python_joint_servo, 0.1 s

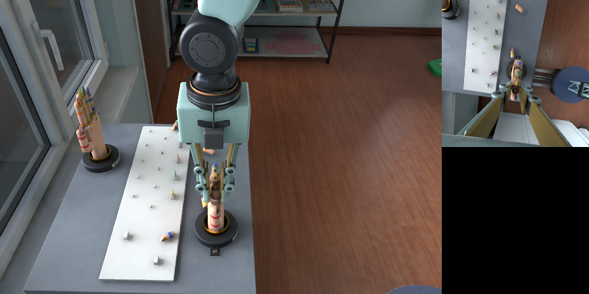R joints 7 50 109 1 21 81, 760 -83 978, 0 1 -100, -100 -2 0, 23. Torso joints 329. Base. Camera 741 404 1544, 1 -74 -67, -100 -2 1
arm.servo_j([0.117, 0.874, 1.903, 0.026, 0.370, 1.410])
arm.gripper.move(0.023)
torso.move(0.329)
base.move(0.000, 0.000, 0.000)

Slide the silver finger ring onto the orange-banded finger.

arm.servo_j([0.117, 0.884, 1.905, 0.027, 0.355, 1.410])
arm.gripper.move(0.000)
